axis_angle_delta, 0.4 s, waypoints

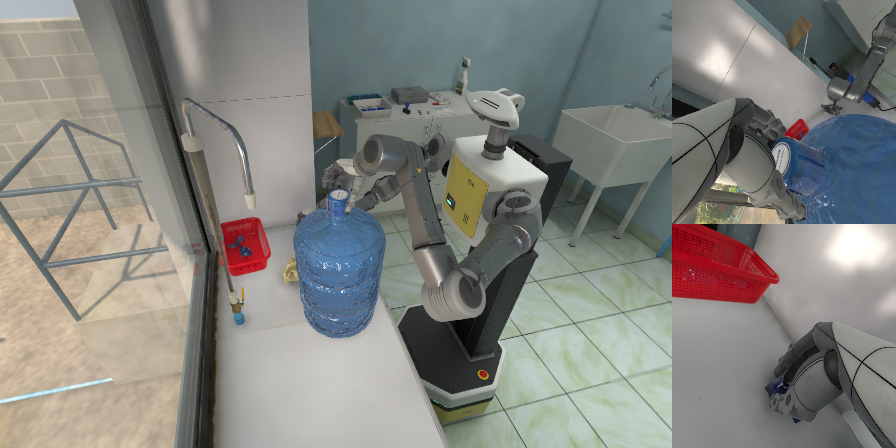R 620 -371 20, 16 -1 -99, 68 -72 12, 23, tips 15 29 134, 25 68 135, 7 70 135, -11 45 66. L 566 80 492, 30 -6 -95, -18 98 -12, 95, tips 10 5 134, 25 -107 136, 7 -106 136, -11 -107 132. Camera 770 888 1044, -18 -77 -61, -97 23 0

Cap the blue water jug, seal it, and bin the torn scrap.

right position: 0.0 0.0 -0.3; rotation: 0.81 0.57 0.09 0.1; gripper: 0.9; thumb: 0.0 0.5 -0.1; index: 0.0 -0.3 -0.1; middle: 0.0 -0.3 -0.1; ring: 0.0 0.0 0.0
left position: -0.9 1.3 5.4; rotation: 0.03 0.00 1.00 1.5; thumb: 0.0 0.0 0.0; index: 0.0 0.0 0.0; middle: 0.0 -0.1 0.0; ring: 0.0 0.0 0.0
